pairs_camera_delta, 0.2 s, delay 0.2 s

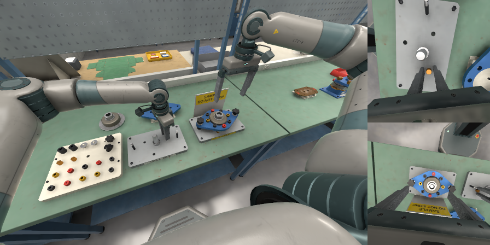R 210 -121 557, 0 67 75, -95 24 -22, 128. L -93 64 633, 0 67 74, -56 -61 56, 28. Base. Camera 527, 0 -67 -74

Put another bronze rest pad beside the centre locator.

R: position x=+0 y=+0 z=+0 | L: position x=-23 y=-36 z=-51 rotation rx=+0.0 ry=+0.0 rz=+0.1 grip=+4 | base forward=+0 left=+0 turn_left=+0.0
